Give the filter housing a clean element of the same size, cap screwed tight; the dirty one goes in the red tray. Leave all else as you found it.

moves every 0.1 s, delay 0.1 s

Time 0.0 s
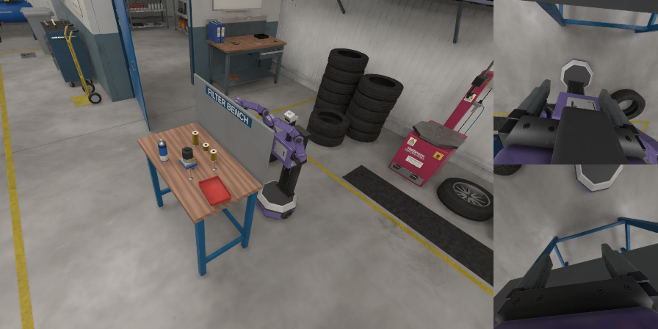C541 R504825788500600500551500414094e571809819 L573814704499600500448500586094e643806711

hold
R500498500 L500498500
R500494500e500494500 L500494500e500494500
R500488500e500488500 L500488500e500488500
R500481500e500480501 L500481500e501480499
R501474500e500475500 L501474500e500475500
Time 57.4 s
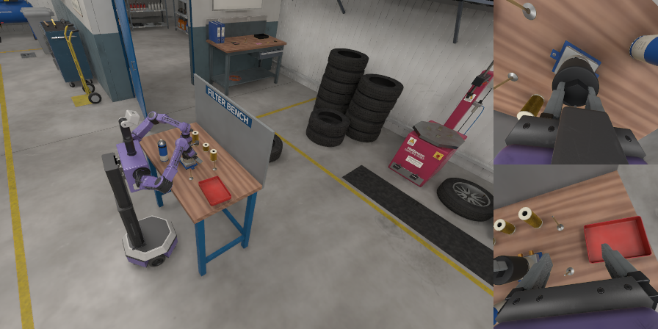C541 R433810620549582529552500415094e392788524 L399832675500600500408500538041e325783713

L500498500500428500500
L500498500500428500500e490475481
L500498500500428500500
L500498501500428500500
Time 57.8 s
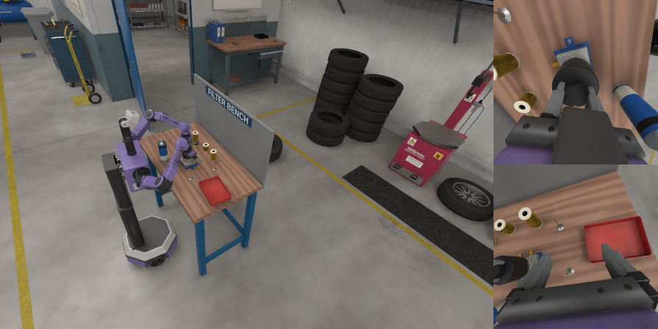C541 R433810620549582529552500415094e392788524 L399832675500600500408500460041e322775708

L500498500500428500500e491479476
L500498500500428500500
L500498500500427500500
L499498500500428500500
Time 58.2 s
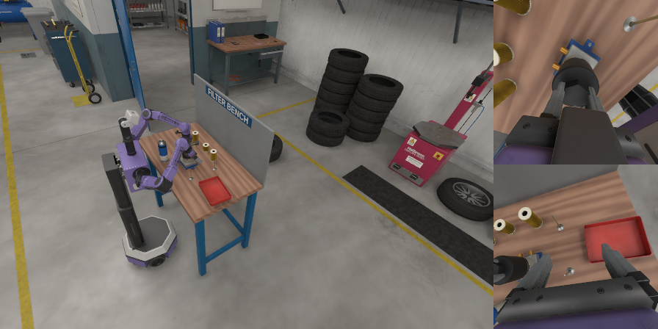C541 R433810620548582529552500415094e392788524 L399832675500600500455500410041e320770702

L499498500500428500500e493483470
L499498500500428500500
L499499500500428500500
L499499500500428500500
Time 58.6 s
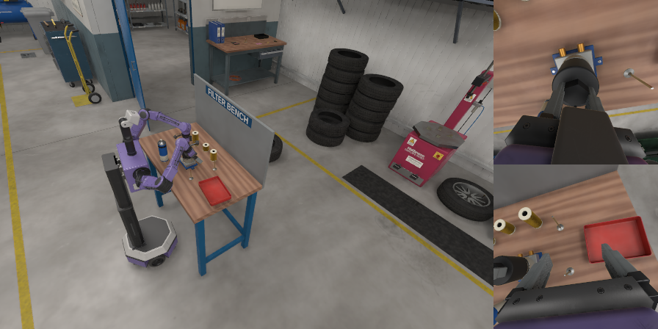C541 R433810620548582529552500415094e392788524 L399832675500600500543500410041e318763689

L499499500500428500500e497492467
L499499500500428500500
L499499500500428500500e499496471
L500499500500432500500e500498479
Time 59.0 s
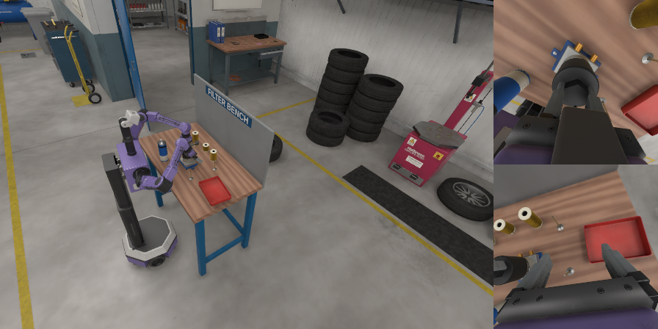C541 R433810620548582529552500415094e392788524 L399832675500600500595500468041e317761678

L500499500500450500500
L500499500500472500500
hold
hold
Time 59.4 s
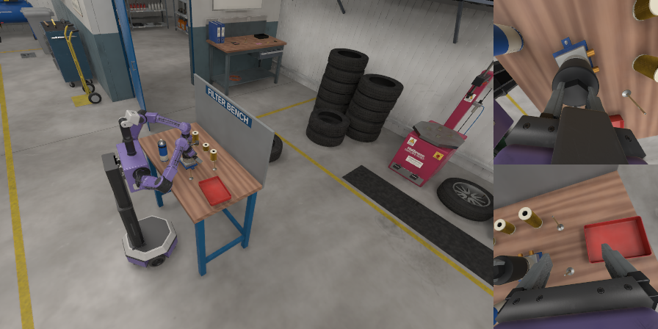C541 R433810620549582529552500415094e392788524 L399832675500600500599500511041e317761675

hold
hold
L500499500500478500500e500500502
L500499500500456500500
L500499500500440500500
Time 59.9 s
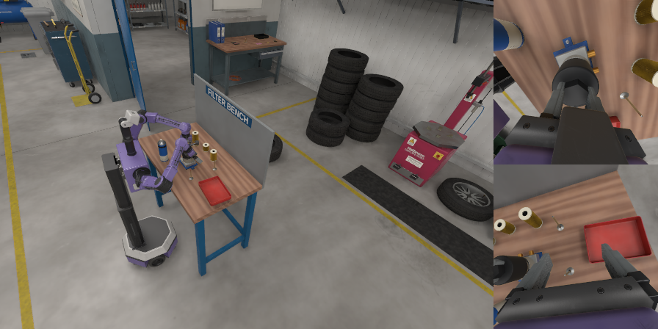C541 R433810620549582529552500415094e392788524 L399832675500600500596500528041e317761675

L500499500500439500500
L500498500500449500500
L500496500500462500500e501501487
L500496500500478500500
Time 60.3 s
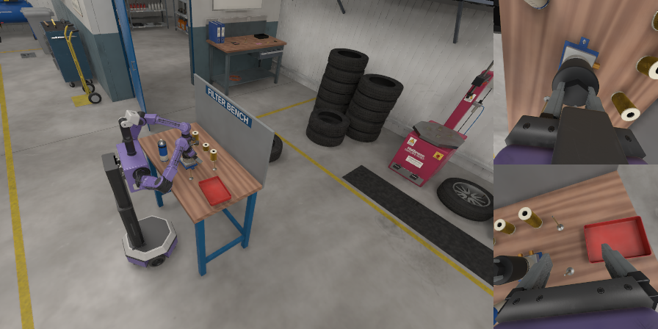C541 R433810619549582529552500415094e392788524 L399832675501600500563500578041e317761667

L500496500500489500500
hold
hold
hold
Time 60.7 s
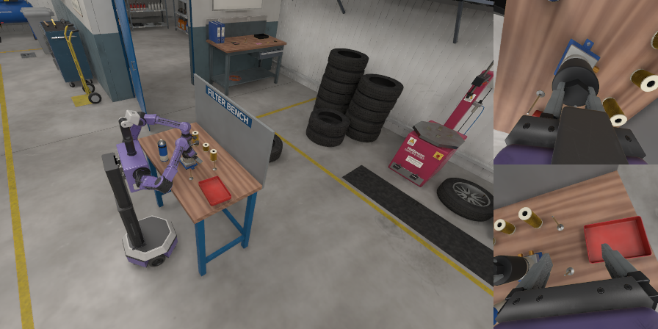C541 R433810620549582529552500415094e392788524 L399831675501600500555500584041e317761667

L499496500500502500500
L499492500500504500500
L499484500500507500500
L500478500500510500500
R498501503500499500500 L500468500500514500500
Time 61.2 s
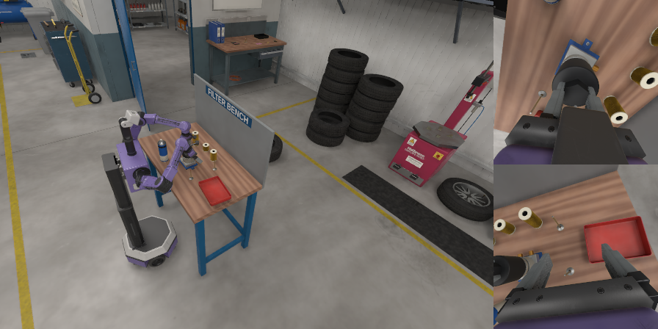C541 R433810620549582529552500415094e392788524 L399827675501600500560500580041e316760668

R495503508500498500500 L500462501500518500500
R491506518500495500500 L498459505500522500500
R486509527500493500500 L495461511500527500500
R480513538500490500500 L490467522500534500500
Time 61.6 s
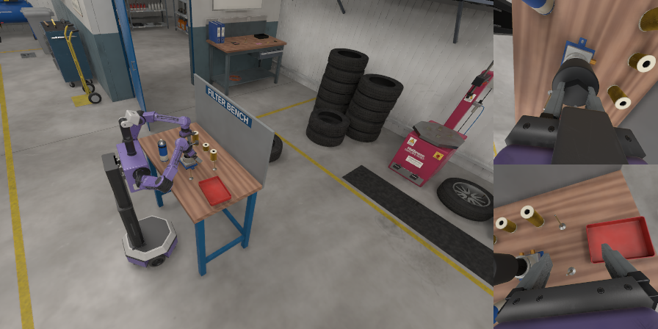C541 R431811624547582531555500417094e393787526 L399815676500600500576500565041e315760672

R475516546500488500500 L486474534500541500500
R472519553500486500500 L480484547500549501500
R470520556500485500500 L476491557500555501500e479499551
R469521557500484500500 L474496564500558500500e476502557
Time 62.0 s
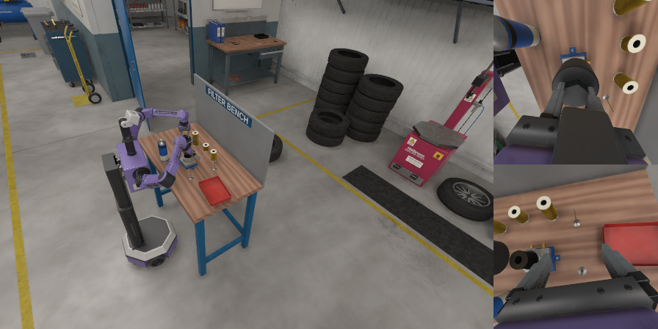C541 R423817639543583537566499425094e396784536 L394809688500600500598500520041e310758683

R469521557500484500500 L473498565500558500500e475507559
R469520557501484500500 L475500559500553500500
R469520557501484500500 L479500549500545500500
R470520556501485501500 L485500535500534500500
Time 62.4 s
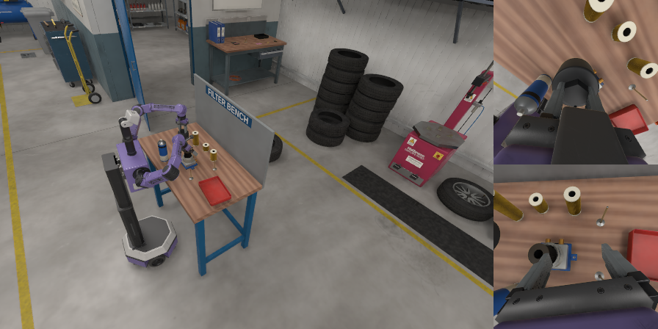C541 R413824657536583544578499438094e400781549 L385808708501600500592499461041e302761701

R471520553501485501500 L490499523500523500500
R474517547501487501500 L494499512500513501500
R478514540501489500500 L497499505
R484510529501492500500
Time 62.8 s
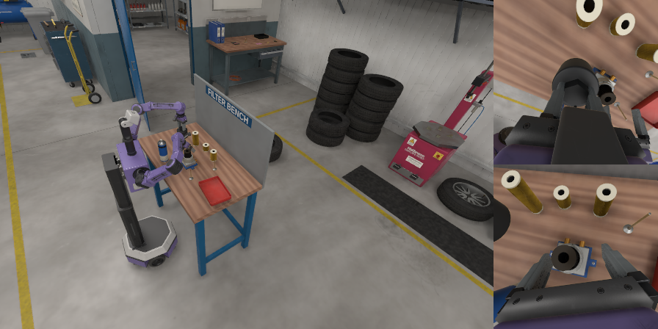C541 R404830673528583548586500450094e402782563 L383808714500600499582500443041e300763706

R489506520501494499500
R494503510
R497501504
R499500501500499500500
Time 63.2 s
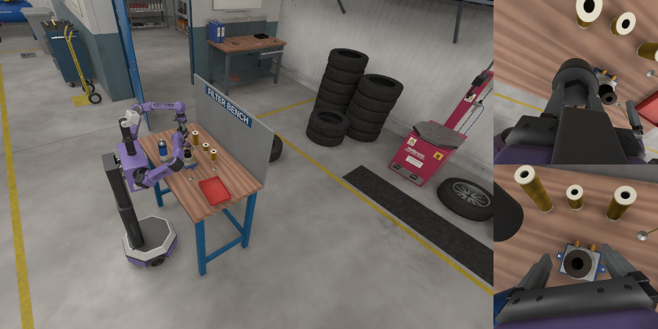C541 R401831678526582550589499454094e402782568 L383808714500600500582500442041e300763706

hold
R500500500
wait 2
R500504500
R500508500
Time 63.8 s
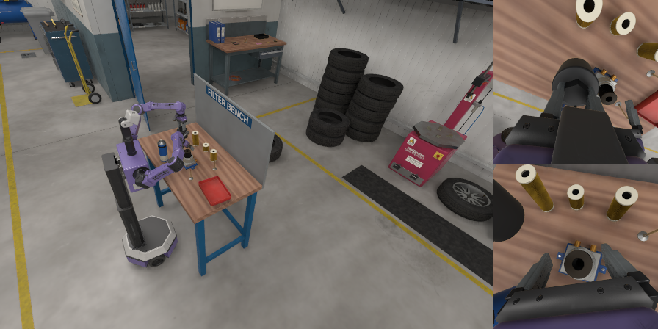C541 R401831679526582550589500455094e402782568 L383808714500600500582500442041e300763706

R500515500
R499521499500500500485
R499525499
R500525500
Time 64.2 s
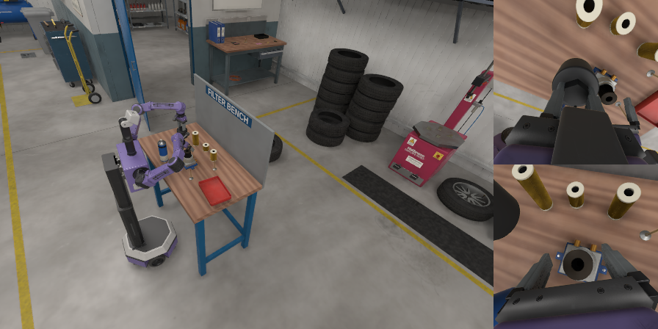C541 R401836679526583550589500455079e404784569 L383808714500600500582500442041e300763706

R500525500
R500523500
R500519499 L500499500
R500513499
